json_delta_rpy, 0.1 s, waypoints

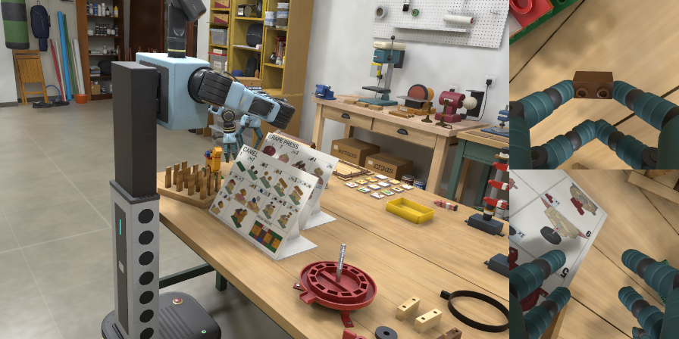R 425 40 1001, 0 0 -100, -70 71 0, 45, tips 19 -31 131, 19 31 131, -19 30 130, -19 -30 131. L 521 303 850, 11 -9 -99, 67 74 0, 25, tips 19 19 129, 19 -21 131, -19 -4 126, -19 6 126. Base. Camera -639 -1374 1501, 58 74 -33, 80 -59 7

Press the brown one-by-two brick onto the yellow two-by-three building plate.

{"right": {"position": {"x": -0.6, "y": -0.1, "z": 0.4}, "rotation": {"roll": 0.4, "pitch": -0.4, "yaw": 0.1}, "thumb": {"thumb_x": 0.0, "thumb_y": 0.1, "thumb_z": 0.0}, "index": {"index_x": 0.0, "index_y": -0.3, "index_z": 0.0}, "middle": {"middle_x": 0.0, "middle_y": 0.2, "middle_z": 0.0}, "ring": {"ring_x": 0.0, "ring_y": -0.4, "ring_z": 0.1}}, "left": {"position": {"x": -12.9, "y": -2.2, "z": 69.8}, "rotation": {"roll": -0.1, "pitch": 0.5, "yaw": 39.8}, "grip": 0.09, "thumb": {"thumb_x": 0.0, "thumb_y": -27.0, "thumb_z": -13.4}, "index": {"index_x": 0.0, "index_y": 41.9, "index_z": -25.0}, "middle": {"middle_x": 0.0, "middle_y": 24.8, "middle_z": -17.4}, "ring": {"ring_x": 0.0, "ring_y": -25.7, "ring_z": -19.0}}, "base": {"forward": -0.3, "left": -0.2, "turn_left": 0.0}}
